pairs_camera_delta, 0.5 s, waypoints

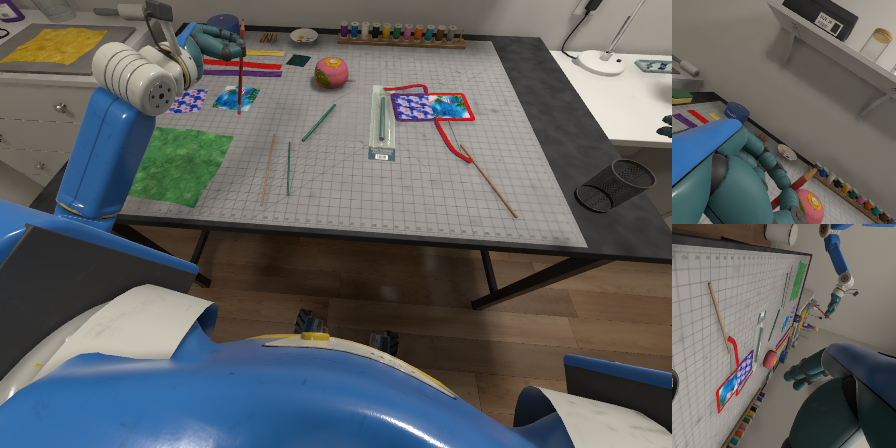R 596 -153 392, 3 -53 85, -100 -4 1, 96, tips 15 -12 123, 21 106 124, 4 106 126. L -178 -351 476, 81 -32 49, 54 73 -42, 0, tips 19 -36 107, 19 -52 108, 6 -45 65. Base. Camera 1292, 0 -49 -87

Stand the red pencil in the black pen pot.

R: position x=+1 y=+1 z=+0 rotation rx=+0.0 ry=+0.0 rz=-0.1 thumb thumb_x=+0 thumb_y=+0 thumb_z=+0 index index_x=+0 index_y=+0 index_z=+0 middle middle_x=+0 middle_y=+0 middle_z=+0 | L: position x=+1 y=+0 z=-1 thumb thumb_x=+1 thumb_y=-3 thumb_z=-2 index index_x=+0 index_y=+3 index_z=-1 middle middle_x=+0 middle_y=+0 middle_z=+0 | base forward=+14 left=-130 turn_left=-8.0
